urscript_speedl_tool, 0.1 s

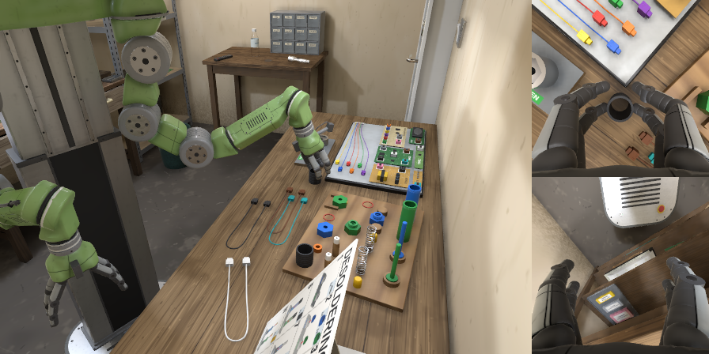R -414 633 555, 0 100 0, 78 0 63, 126, tips 18 -74 147, 18 74 147, -18 74 147, -18 -74 147. L 156 584 1017, 35 93 10, 30 -1 -96, 29, tips 18 23 147, 18 -22 146, -18 -25 147, -18 25 147. Base. Camera 1427, -1 51 86, 100 3 0

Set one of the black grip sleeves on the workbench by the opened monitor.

speedl(in_tool([0.000, 0.000, 0.000, 0.00, 0.00, 0.00]), a=5) # right
rq_move(0) # right
set_thumb([0.000, 0.000, 0.000]) # right
set_index([0.000, 0.000, 0.000]) # right
set_middle([0.000, 0.000, 0.000]) # right
set_ring([0.000, 0.000, 0.000]) # right
speedl(in_tool([0.000, 0.000, 0.000, 0.00, 0.00, 0.00]), a=5) # left
rq_move(157) # left
set_thumb([0.000, 0.058, 0.000]) # left
set_index([0.000, -0.053, -0.004]) # left
set_middle([0.000, -0.071, 0.007]) # left
set_ring([0.000, 0.064, 0.004]) # left
set_base([0.000, 0.000, 0.00])
